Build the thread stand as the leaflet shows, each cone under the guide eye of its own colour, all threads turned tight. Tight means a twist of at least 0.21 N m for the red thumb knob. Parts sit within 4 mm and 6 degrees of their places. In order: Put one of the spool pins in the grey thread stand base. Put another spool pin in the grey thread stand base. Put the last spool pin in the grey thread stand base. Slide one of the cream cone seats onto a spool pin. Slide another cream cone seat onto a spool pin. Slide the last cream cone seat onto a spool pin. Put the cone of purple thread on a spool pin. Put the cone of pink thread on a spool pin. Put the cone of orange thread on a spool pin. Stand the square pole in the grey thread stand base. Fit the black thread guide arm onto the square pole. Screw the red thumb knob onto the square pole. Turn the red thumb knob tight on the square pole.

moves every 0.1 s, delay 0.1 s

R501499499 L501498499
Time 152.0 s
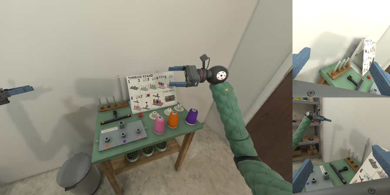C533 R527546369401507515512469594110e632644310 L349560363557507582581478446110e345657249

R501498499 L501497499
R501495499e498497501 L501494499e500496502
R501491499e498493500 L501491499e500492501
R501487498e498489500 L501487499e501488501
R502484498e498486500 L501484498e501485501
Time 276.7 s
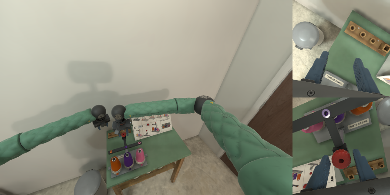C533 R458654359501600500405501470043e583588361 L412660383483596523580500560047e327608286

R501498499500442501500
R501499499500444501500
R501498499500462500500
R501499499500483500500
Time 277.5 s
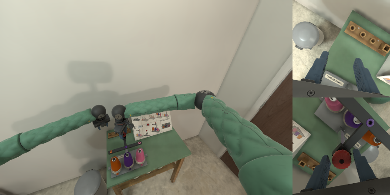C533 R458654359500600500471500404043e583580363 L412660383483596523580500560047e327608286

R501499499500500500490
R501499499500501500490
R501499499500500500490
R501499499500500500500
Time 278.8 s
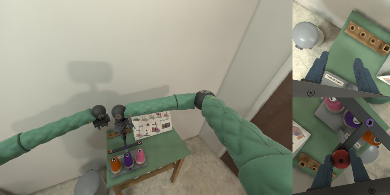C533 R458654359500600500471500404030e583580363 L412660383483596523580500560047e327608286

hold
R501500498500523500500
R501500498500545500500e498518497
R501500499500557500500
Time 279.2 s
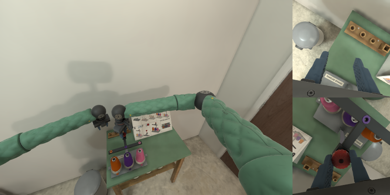C533 R458654359500600500452500412030e583581363 L412660383483596523580500560047e327608286

R501500499500557500500
R501500498501558500500
R502500498501557499500
R501500499500558499500
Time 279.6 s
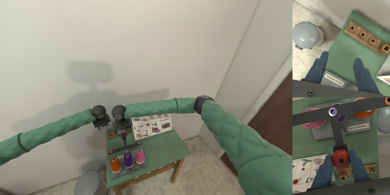C533 R458654359500600500404500473030e584588361 L412660383483596523580500560047e327608286

R502500499500559499500
R502500499501558499500
R502500498501558499500
R502500498500558499500
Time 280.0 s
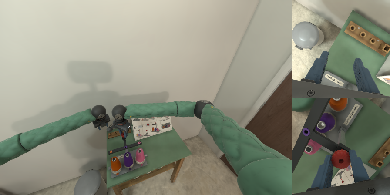C533 R458654359500600500415500553030e584595359 L412660383483596523580500560047e327608286

R502500498500557499500e495523494
R502500499500558499500
R502500498499557499500
R501500499499558499500
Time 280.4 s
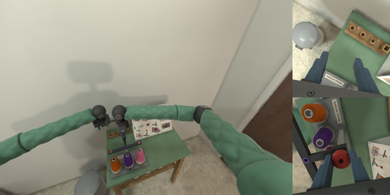C533 R458654359500600500480500598030e584603357 L412660383483596523580500560047e327608286

R501500498500558499500
R501500498500557499500
R501500498500557500500e493528489
R501500498500558500500
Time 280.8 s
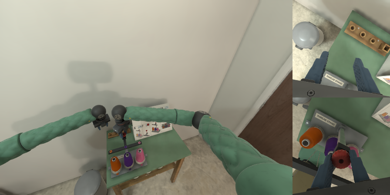C533 R458654359500600500558500581030e583611354 L412660383483596523580500560047e327608286

R502500499500557499500
R502500499500556499500
R501500499500558499500
R501500499501558499500
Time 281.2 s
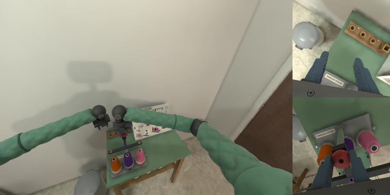C533 R458654359500600499599500513030e582623349 L412660383483596523580500560047e327608286

R502500499501557499500e487529485
R502500498501557499500
R501500498500558499500
R501500499500556499500
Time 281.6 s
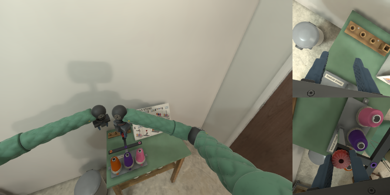C533 R458654359499600500577501437030e578635343 L412660383483596523580500560047e327608286

R502500499500554499513
R502500498499534499500
hold
R501498499500502499500
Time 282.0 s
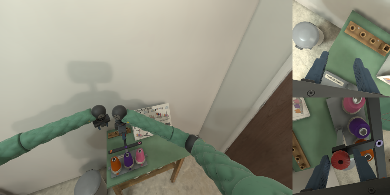C533 R458655359500600500527500404043e574645336 L412660383483596523580500560047e327608286

hold
hold
hold
R501499499500477500500
